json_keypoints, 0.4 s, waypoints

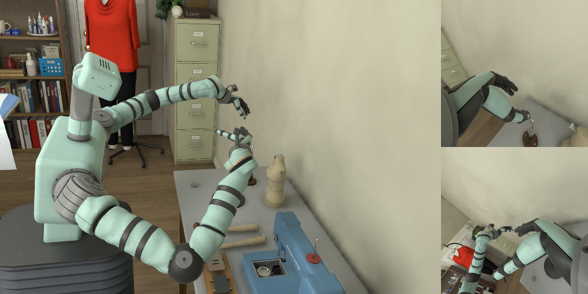R 512 -33 410, -40 91 10, 90 41 -16, 81, tips 13 -10 103, 18 89 104, 3 90 105. L 673 338 322, 55 -32 -77, -50 -87 0, 46, tips 13 -10 105, 18 -69 105, 3 -68 105. Base. Camera 231 -1056 860, 22 88 -43, 98 -21 6
{"right": {"points": [560.4, -141.8, 399.0, 466.8, -53.5, 418.4, 557.0, -11.8, 402.5], "thumb": [12.6, -10.3, 103.3], "index": [17.8, 89.0, 104.3], "middle": [3.4, 89.6, 105.3]}, "left": {"points": [606.6, 376.4, 413.8, 656.5, 309.3, 321.6, 689.6, 366.6, 321.6], "thumb": [12.9, -9.9, 104.7], "index": [17.7, -68.9, 105.1], "middle": [3.5, -68.4, 105.1]}, "base": [0.0, 0.0, 0.000]}

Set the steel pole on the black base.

{"right": {"points": [560.4, -141.6, 398.9, 466.8, -53.3, 418.4, 557.0, -11.6, 402.5]}, "left": {"points": [606.3, 376.5, 254.0, 656.7, 309.1, 162.2, 689.4, 366.8, 161.8], "thumb": [12.9, -9.6, 104.7], "index": [17.7, -69.0, 105.1]}, "base": [0.0, 0.1, 0.000]}
